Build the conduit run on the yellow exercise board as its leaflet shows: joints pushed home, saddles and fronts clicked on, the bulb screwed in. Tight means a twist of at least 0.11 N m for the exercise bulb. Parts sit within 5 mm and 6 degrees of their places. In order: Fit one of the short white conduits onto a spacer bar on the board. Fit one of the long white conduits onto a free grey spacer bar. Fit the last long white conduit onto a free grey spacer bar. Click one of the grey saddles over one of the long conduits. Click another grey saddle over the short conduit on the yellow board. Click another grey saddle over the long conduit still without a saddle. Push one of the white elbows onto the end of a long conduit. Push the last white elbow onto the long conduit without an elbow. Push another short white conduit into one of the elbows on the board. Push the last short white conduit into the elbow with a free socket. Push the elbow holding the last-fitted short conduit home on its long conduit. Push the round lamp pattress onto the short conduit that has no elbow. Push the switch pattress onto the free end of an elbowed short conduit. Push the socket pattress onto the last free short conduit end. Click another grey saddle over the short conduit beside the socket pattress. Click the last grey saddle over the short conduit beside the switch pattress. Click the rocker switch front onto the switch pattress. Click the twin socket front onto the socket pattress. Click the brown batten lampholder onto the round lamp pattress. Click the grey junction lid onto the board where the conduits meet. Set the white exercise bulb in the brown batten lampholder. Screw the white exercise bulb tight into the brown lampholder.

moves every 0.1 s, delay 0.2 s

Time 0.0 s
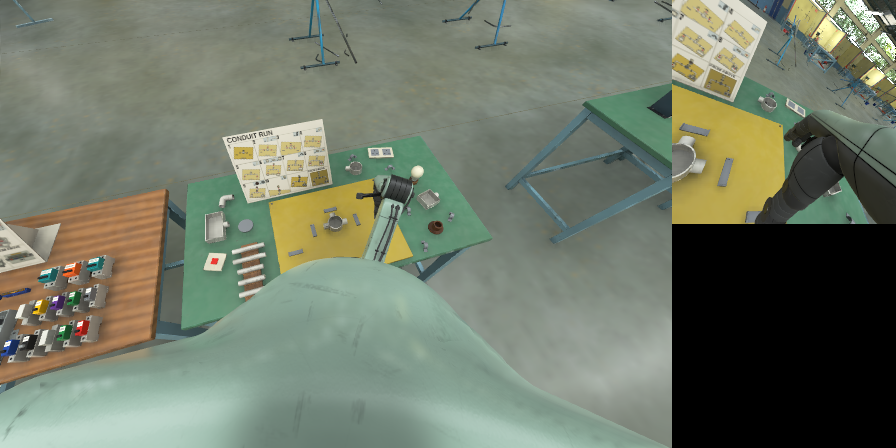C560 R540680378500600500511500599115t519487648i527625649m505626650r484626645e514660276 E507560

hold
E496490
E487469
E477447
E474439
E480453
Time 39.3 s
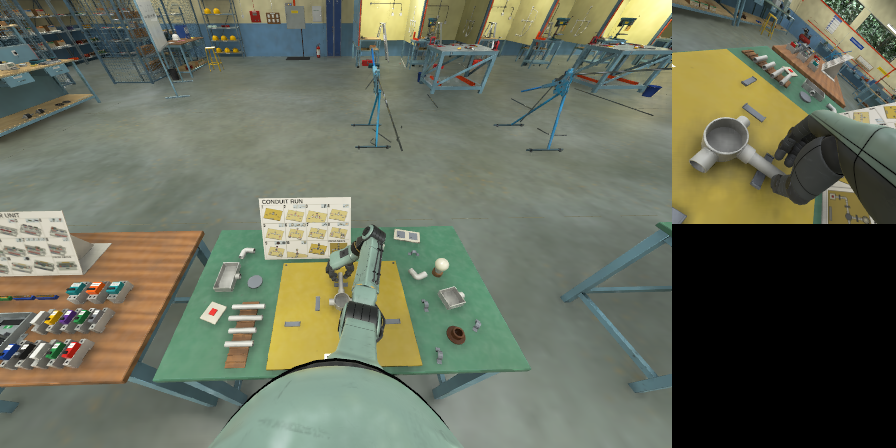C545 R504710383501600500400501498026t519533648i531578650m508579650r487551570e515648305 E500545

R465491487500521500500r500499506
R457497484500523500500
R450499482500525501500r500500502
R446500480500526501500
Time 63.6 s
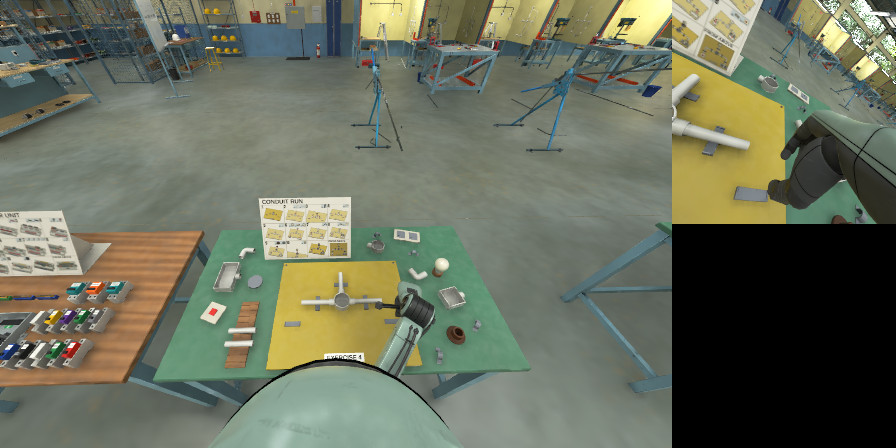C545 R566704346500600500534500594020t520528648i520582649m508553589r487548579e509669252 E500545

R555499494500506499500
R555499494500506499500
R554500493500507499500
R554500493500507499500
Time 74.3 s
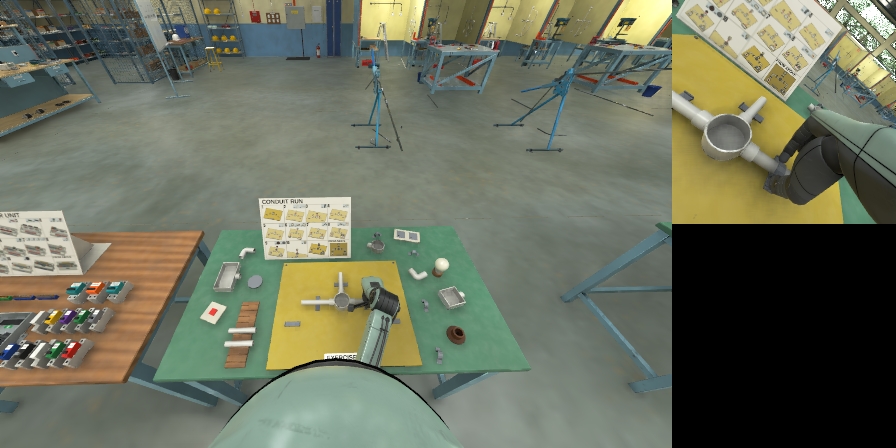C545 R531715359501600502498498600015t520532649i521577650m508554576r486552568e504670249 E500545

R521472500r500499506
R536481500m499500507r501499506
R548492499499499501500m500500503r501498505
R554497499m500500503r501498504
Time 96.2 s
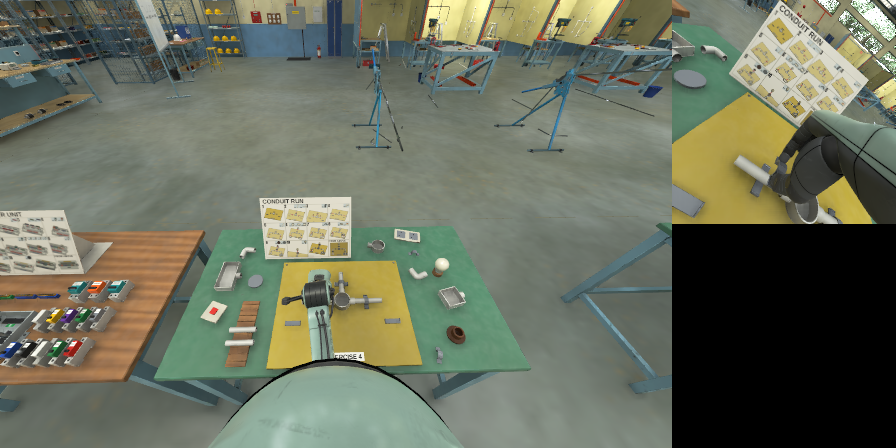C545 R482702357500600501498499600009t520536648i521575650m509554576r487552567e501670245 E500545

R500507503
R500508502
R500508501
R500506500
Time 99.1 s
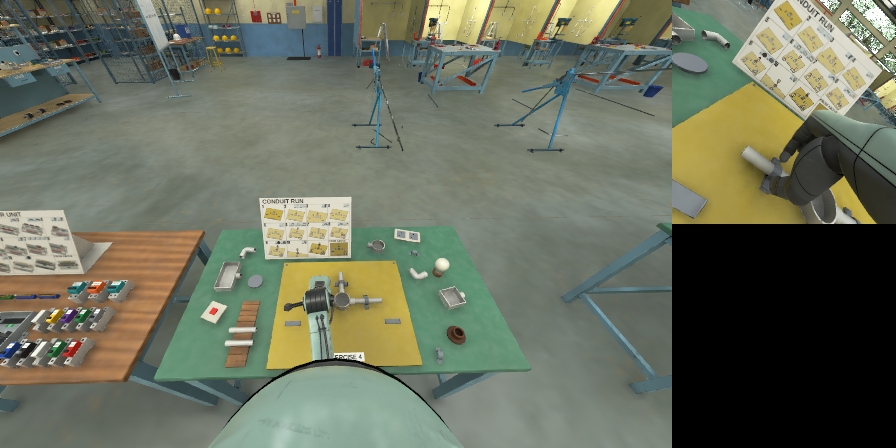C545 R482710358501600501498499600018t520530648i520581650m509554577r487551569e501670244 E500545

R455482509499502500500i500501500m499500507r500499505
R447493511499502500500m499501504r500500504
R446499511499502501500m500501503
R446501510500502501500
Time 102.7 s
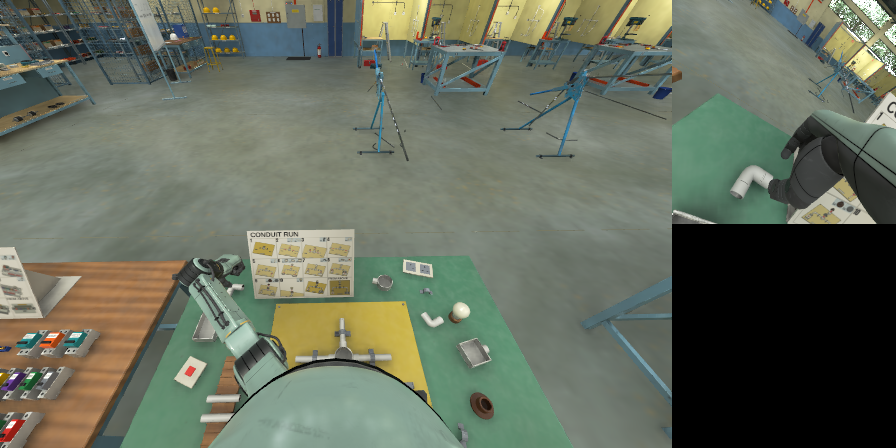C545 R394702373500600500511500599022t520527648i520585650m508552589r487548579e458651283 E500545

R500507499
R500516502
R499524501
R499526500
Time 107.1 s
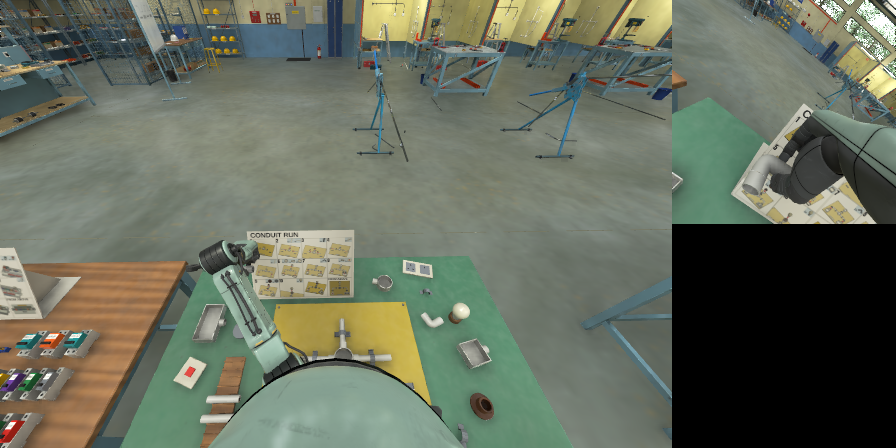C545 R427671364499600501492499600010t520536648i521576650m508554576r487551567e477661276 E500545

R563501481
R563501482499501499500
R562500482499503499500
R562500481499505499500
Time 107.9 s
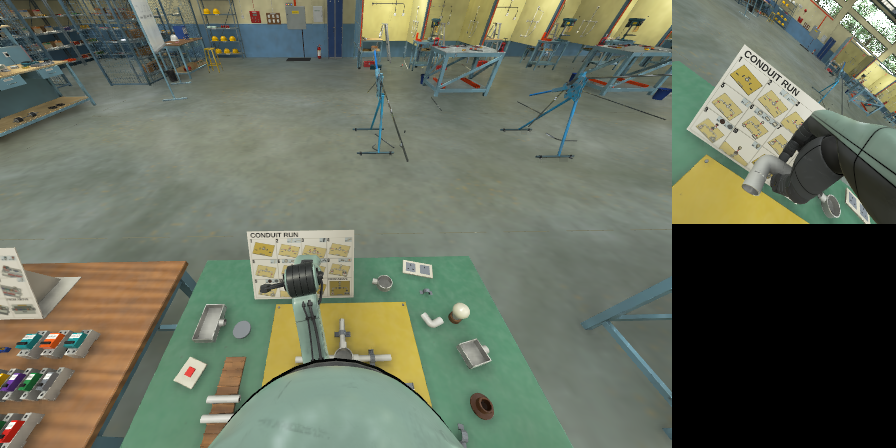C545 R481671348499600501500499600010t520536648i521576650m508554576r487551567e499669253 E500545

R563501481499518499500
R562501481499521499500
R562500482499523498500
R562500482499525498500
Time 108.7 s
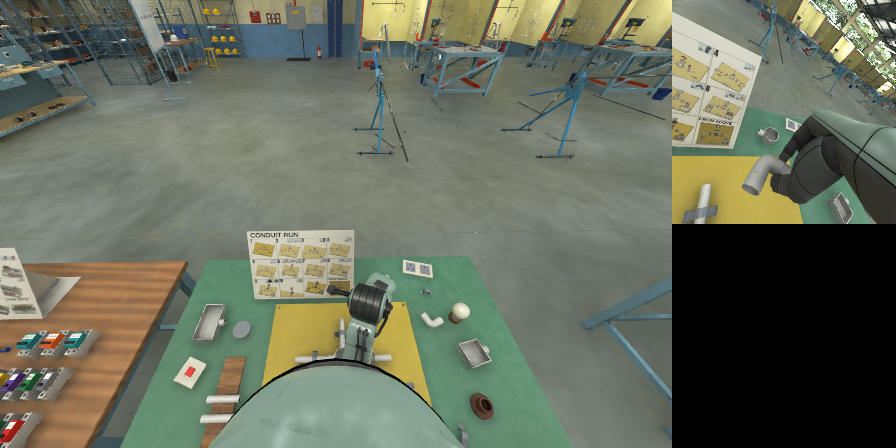C545 R535671332498600500561501579010t520536648i521576650m508554576r487551567e501670243 E500545

R544520487500528498500
R538526489500528498500
R532533490499528499500
R526538493499528499500
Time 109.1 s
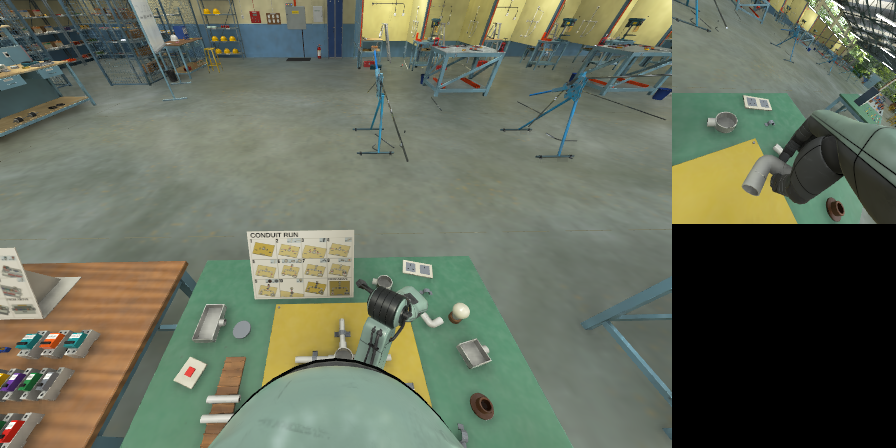C545 R554680327499600501588501547010t520536648i521576650m508554576r487551567e501670243 E500545

R517541495500525499500
R510539497500521498500
R505531498499515498500
R502520500500510499500
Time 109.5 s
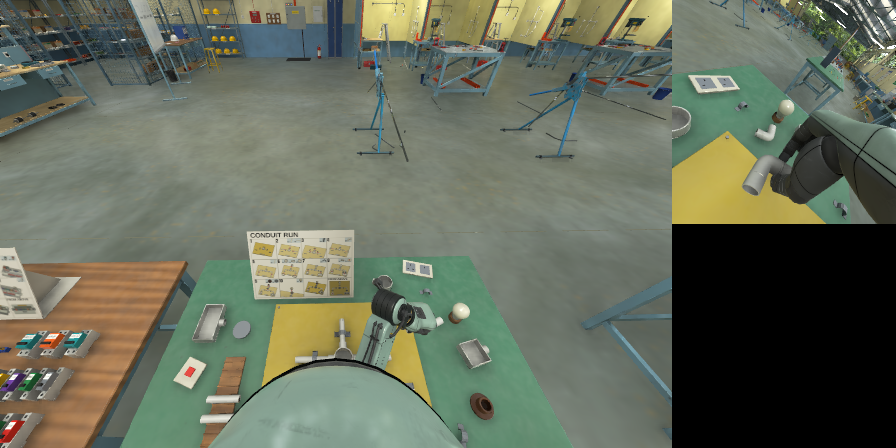C545 R563697324499600500599501511010t520536648i521576650m508554576r487551567e501670242 E500545

R500510500
R500503500
hold
hold
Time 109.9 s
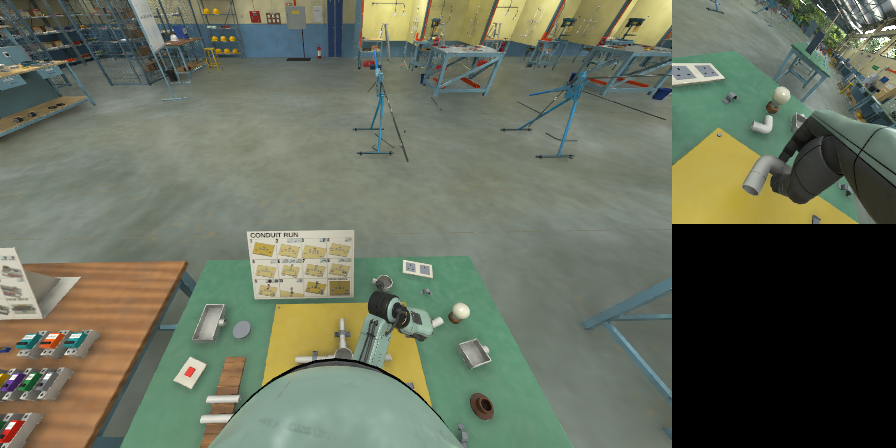C545 R563702324500600501600500503010t520536648i521576650m508554576r487551567e501670243 E500545

B498500500
B489500500
B475500500
B463500500
B457500500
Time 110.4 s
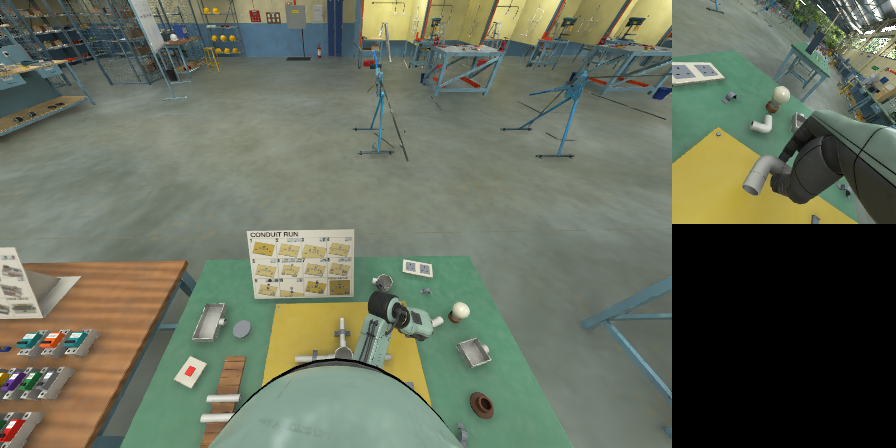C545 R563702323500600500600500503010t520536648i521576650m508554576r487551567e501670239 E500545

B457500500
B464500500
B477500500
hold
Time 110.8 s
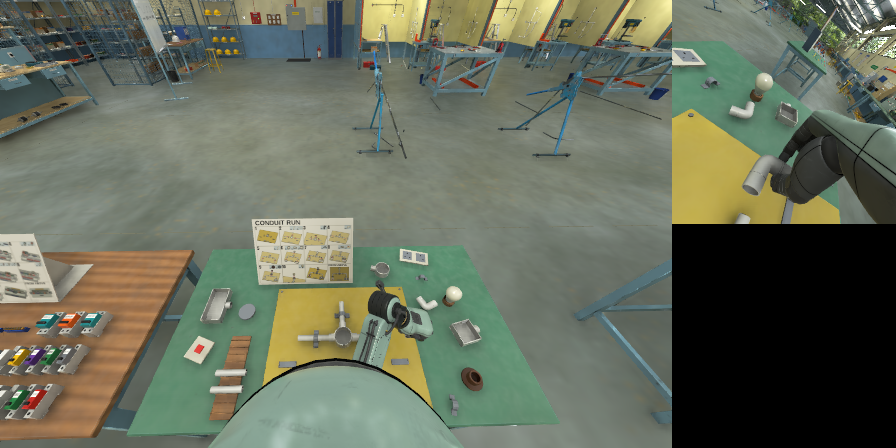C545 R563702325500600501600500503010t520536648i521576650m508554576r487551567e501670243 E500545

hold
hold
hold
hold
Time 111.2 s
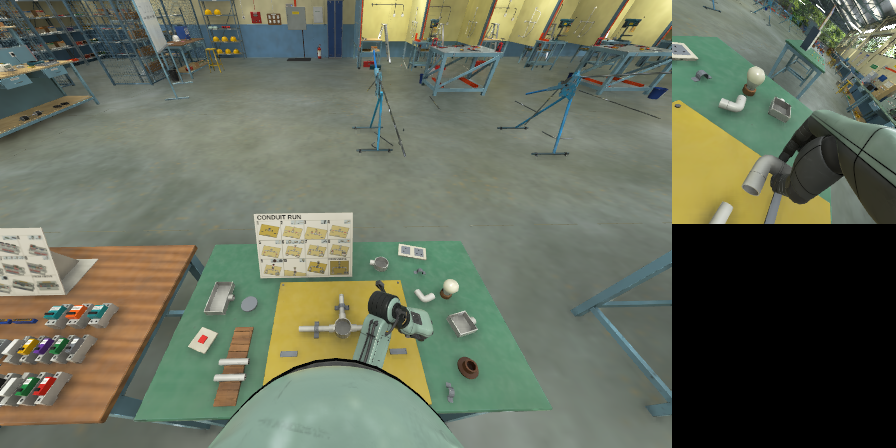C545 R563702324500600501600500503010t520536648i521576650m508554576r487551567e501670242 E500545

hold
hold
hold
R500509501
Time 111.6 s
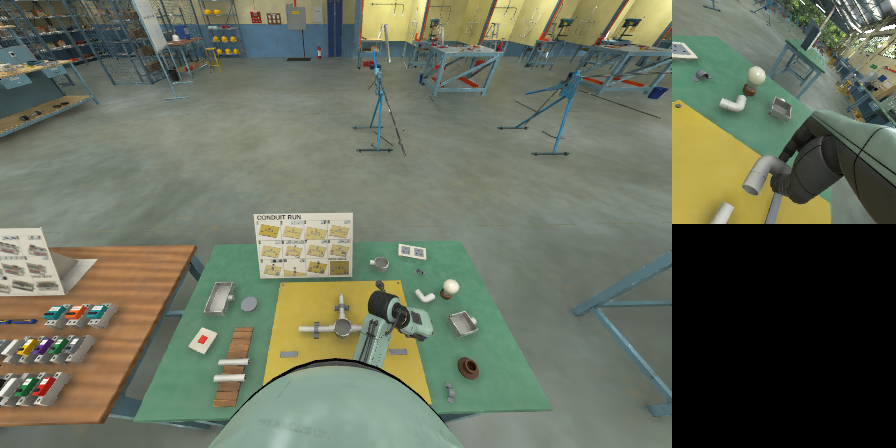C545 R563702324500600501600500503010t520536648i521576650m508554576r487551567e501670243 E500545

R500518501
R500526501
R499530502500500500500
R497525502
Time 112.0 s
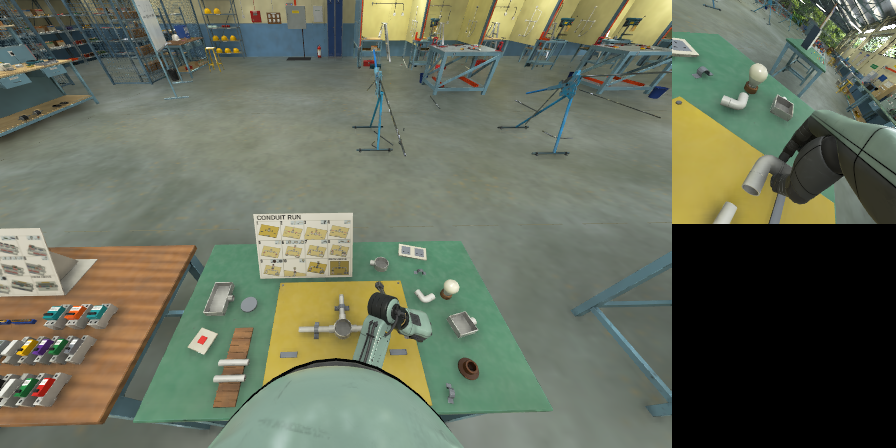C545 R563707325500600500600500503010t520536648i521576650m508554576r487551567e501670242 E500545

R496517501500500500500
R497508500
hold
hold
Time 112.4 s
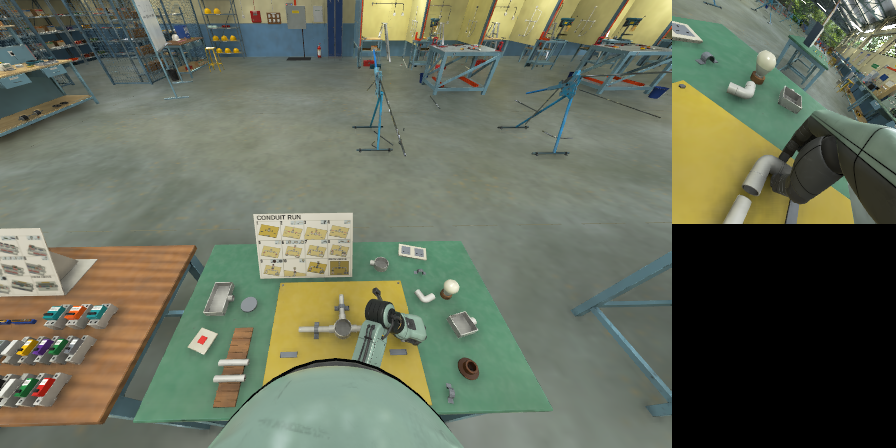C545 R562717325500600500600500503010t520536648i521576650m508554576r487551567e500670240 E500545

hold
hold
R498500501500499500500
R495500501500498500500
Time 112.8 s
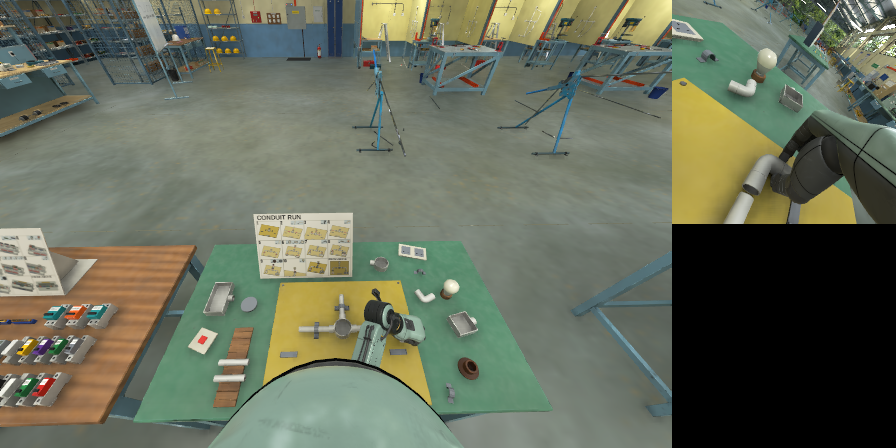C545 R562717325500600500600500503010t520536648i521576650m508554576r487551567e500670240 E500545

R494500501
R494500501
R495500500
R495500499
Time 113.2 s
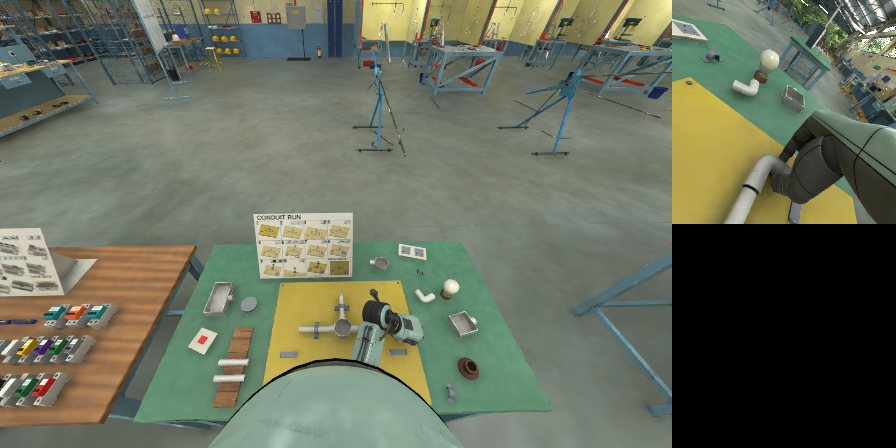C545 R560717326500600500600500504010t520536648i521576650m508554576r487551567e500670240 E500545

R494500499
R494500499
R495500499
R495500499
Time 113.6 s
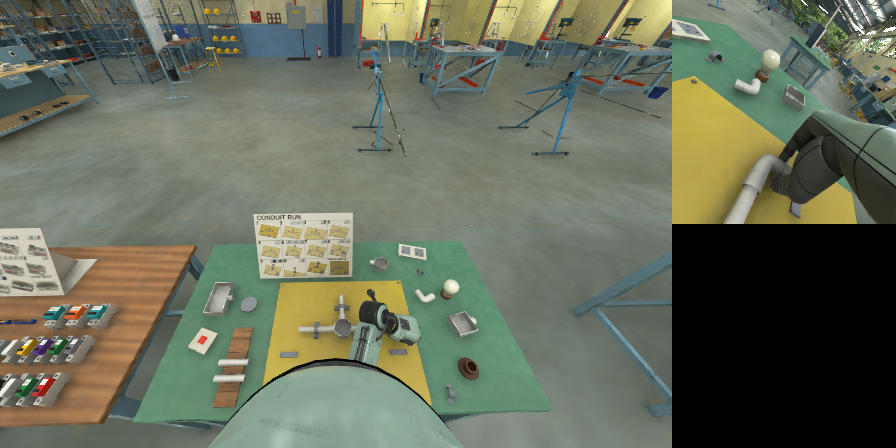C545 R558717325500600500600500504010t520536648i521576650m508554576r487551567e499670238 E500545

R496500499
R498500499
hold
hold
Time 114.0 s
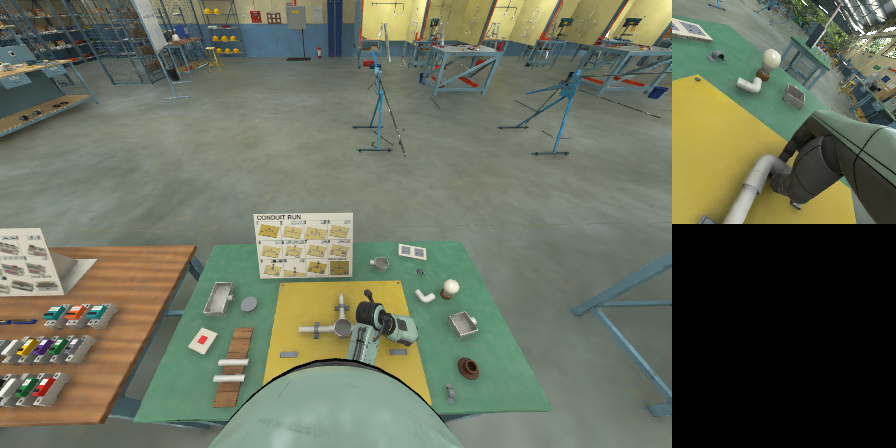C545 R556717325500600500600500504010t520536648i521576650m508554576r487551567e499670238 E500545

R499499500t502510498i501490497
Rt501504499i500496499
R500499500t499500500i500501500
R500499500t499499500
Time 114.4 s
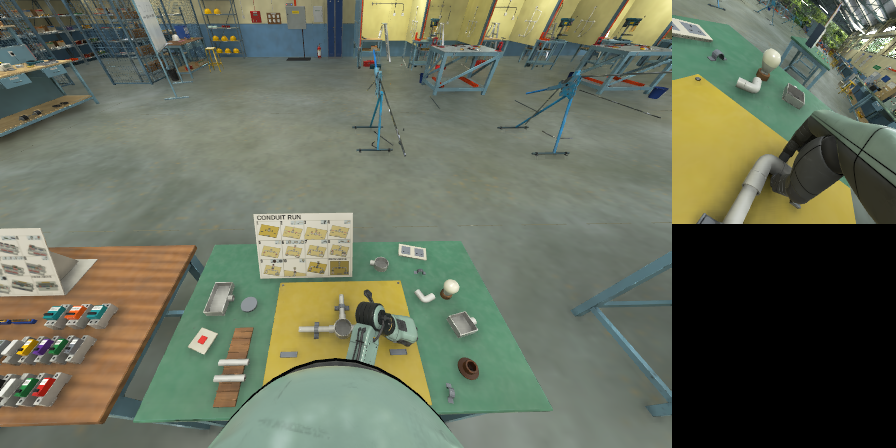C545 R555717325500600500600500504010t520536648i521576650m508554576r487551567e499670237 E500545

R500498500i500501500
R500497500t500499500
R500490500t500498500i500502500
R500482500500498500500t500493500i499507500m500500502r500499502
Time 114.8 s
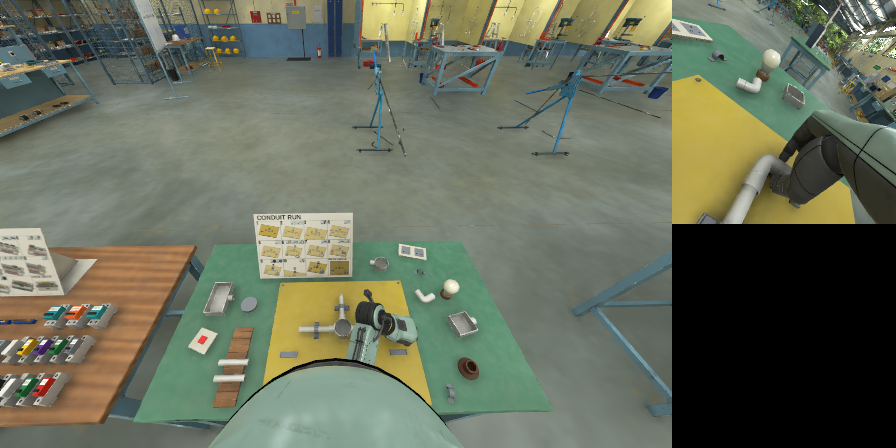C545 R555716325500600500600500504013t519534649i521578650m508554576r487551567e499670238 E500545

R501476501500492500500m500497505r500499506
R503475503500486500500m500498509r500497508
R510481509500479500500m500499509r500498508
R517490515500475500500m500501507r500499506
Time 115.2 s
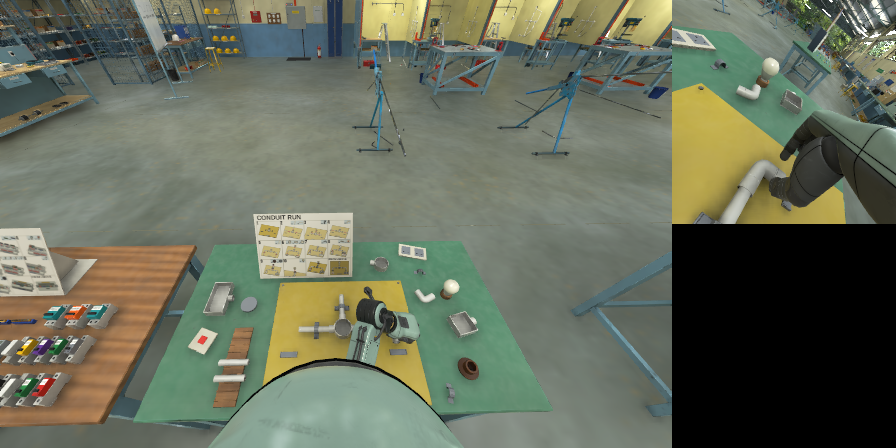C545 R556708325500600500599500513021t519528649i520584650m508552580r487550571e499670237 E500545

R522495519500474500500m500500503r500500504
R524498522500473500500m500501503
R525499523500473500500
R526499523501473500500
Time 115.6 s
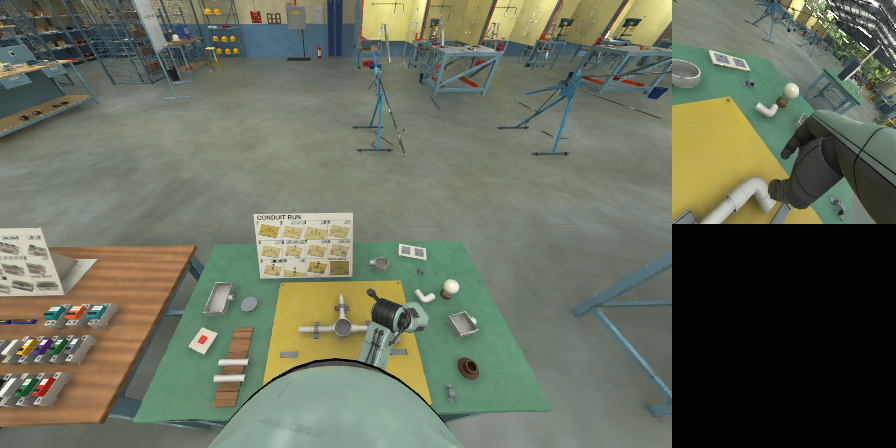C545 R563704332499600499587501549022t519527649i520585650m508552588r487548579e501670242 E500545

R526499523501473500500
R526500523501473500500
R526500523501474500500
R527500523501474500500
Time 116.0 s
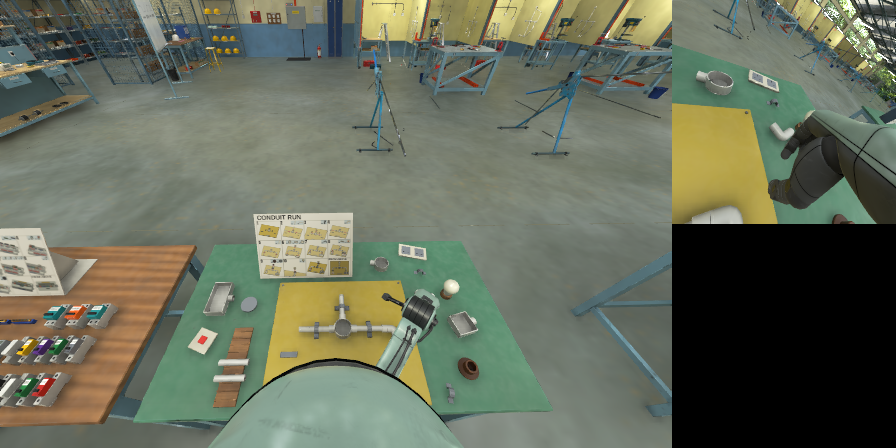C545 R574703342499600499560501580023t519527649i520585650m508553589r487548579e510669253 E500545

R526500523501473500500
R525501522501473500500
R524502521501474500500
R523503520501474500500
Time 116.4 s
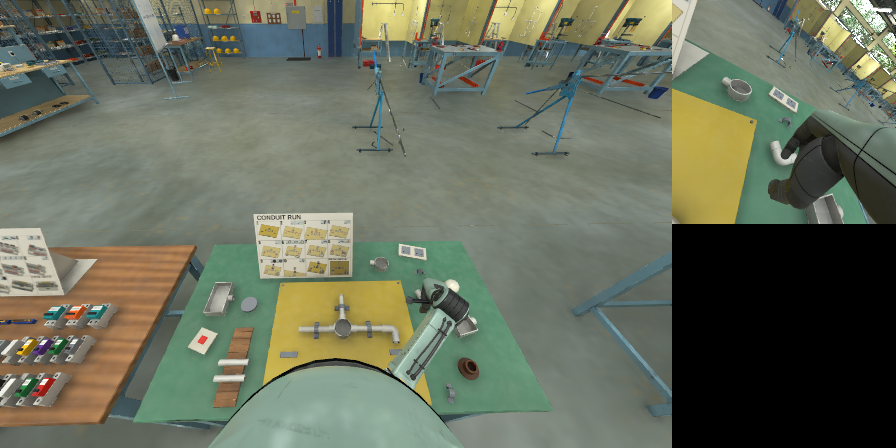C545 R586704352500600499523501597023t519527649i520585650m508553589r487548579e525664266 E500545

R520505518501475500500
R517507515500476500500
R514509512500478500500
R510512509501480500500
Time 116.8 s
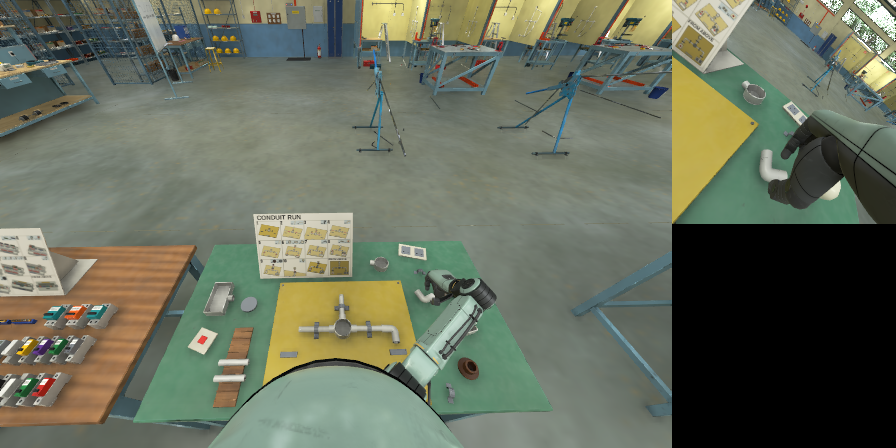C545 R595706361500600500483500599023t519527649i520585650m508553589r487548579e542655278 E500545

R506514505501485500500
R502514502500492500500
R500509500500497499500
R499503500
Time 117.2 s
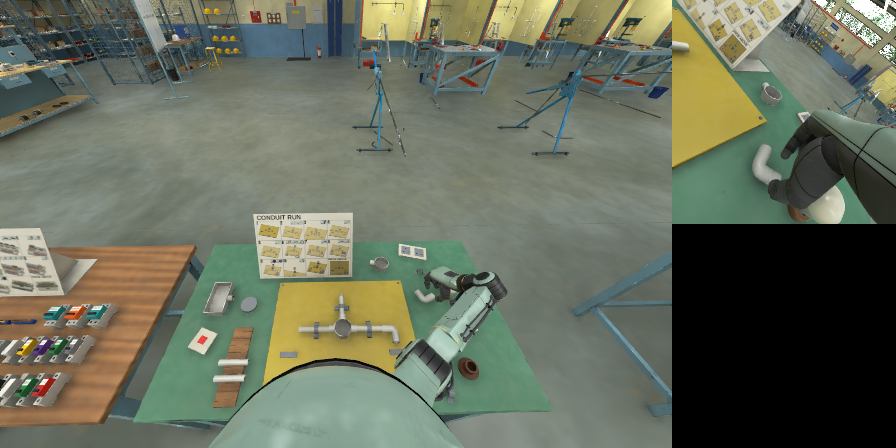C545 R599712364499600500458500591023t519527649i520585650m508553589r487548579e551647284 E500545

hold
hold
R500509500
R499517500500501501500
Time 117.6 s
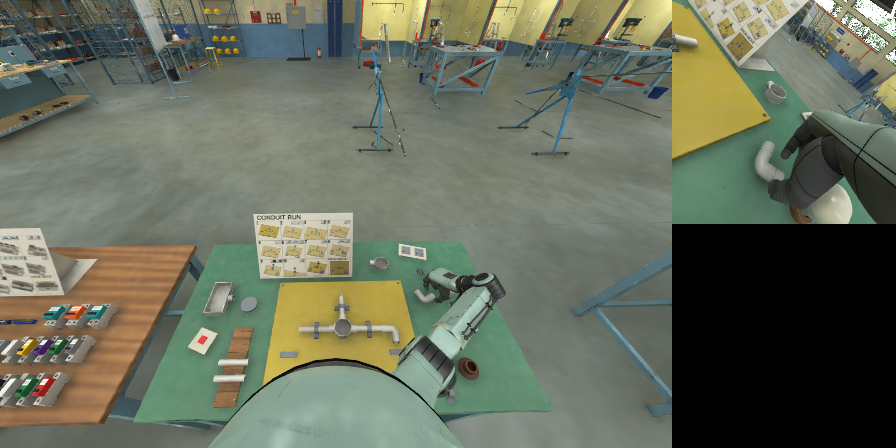C545 R599713364500600500457500590023t519527649i520585650m508553589r487548579e551647285 E500545

R499517500
R500513500
R500508499
hold
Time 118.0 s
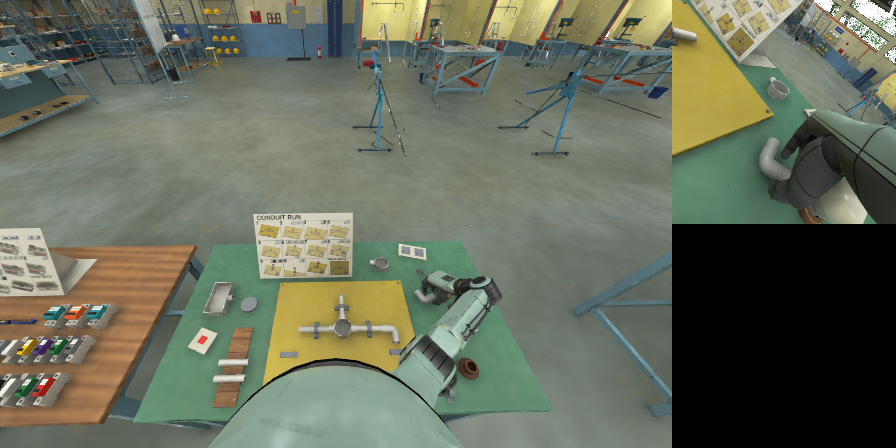C545 R598720364499600500457500591023t519527649i520585650m508553589r487548579e552646285 E500545

R500500500
hold
Rt500501500i500497500
Rt500505500i500494500
Ri500494500
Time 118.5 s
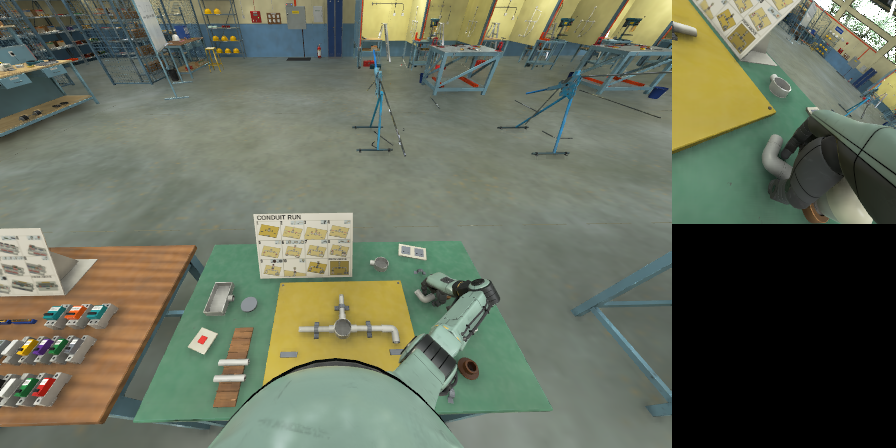C545 R599721364499600500457500591023t519527649i520585650m508553589r487548579e552646285 E500545

Rt500504500i501494500
Rt500504500i501494500
Ri501494500
Rt500504500i501494500
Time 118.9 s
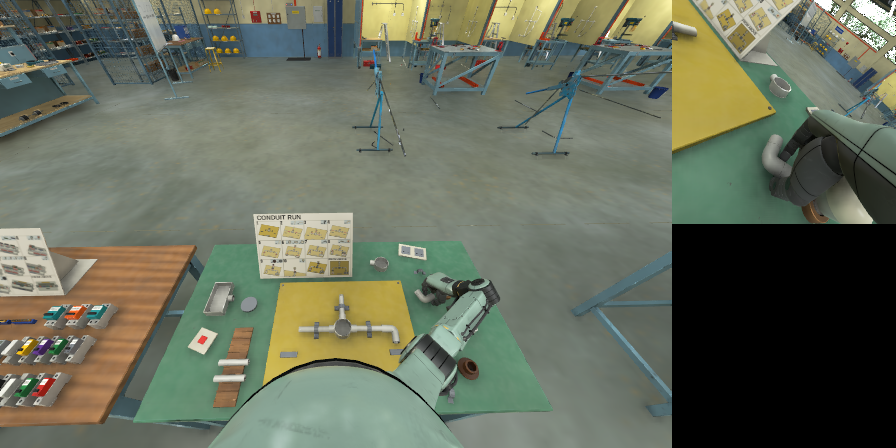C545 R599721364499600500457500591014t520532649i521578650m508553589r487548579e552646285 E500545

Rt500502500i500496499
Rt501507498i501492497m500500497r500500498
Rt501512497i502488496m500499496r500500496
Rt501513496
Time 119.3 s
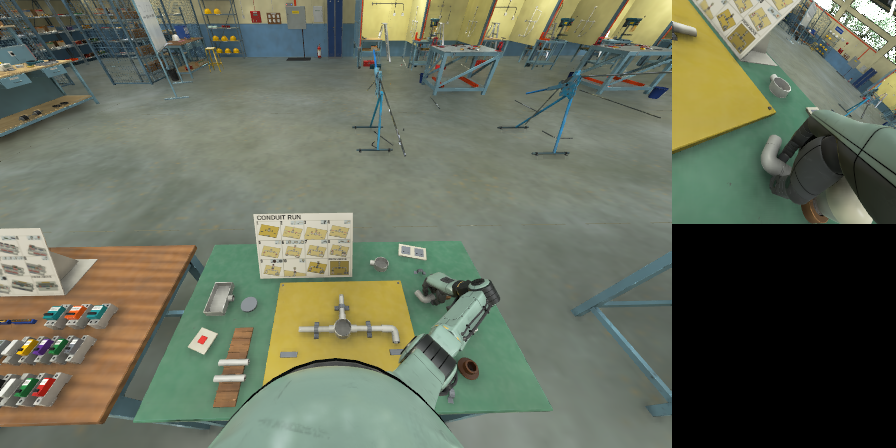C545 R599721364499600500457500591012t519533649i521575651m508553589r487548579e552646285 E500545

Rt501514497i502488497m500500496r500500496
Rm500500496r500500497
R500498500t501512497i501487496m500500496r500500497
R500496500m500500496r500501497
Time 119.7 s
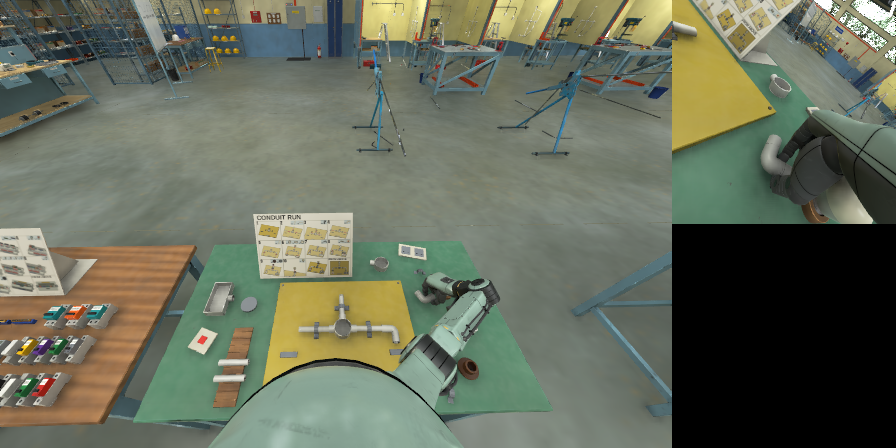C545 R599721364499600500457500591010t519534648i522574650m508552584r487549574e552646285 E500545

R500489500
R500481500500502500500t502513497m500500496r500501497
R499471500500507500500
R499464500500511500500m500501497r500501497
